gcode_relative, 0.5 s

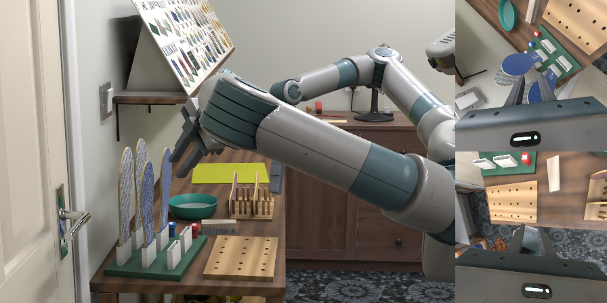R 524 -213 948, 0 38 -92, 6 -92 -38, 34. L 683 47 1061, 59 -31 -75, -60 45 -66, 34. Base. Camera 54 1469 1446, 33 -92 -22, -94 -34 -1

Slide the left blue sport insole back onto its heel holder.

T1 G91 G1 X0.3 Y0.1 Z0.1
T2 G91 G1 X-11.0 Y35.4 Z-63.9 A34.4 B-16.2 C-16.6 S34.3
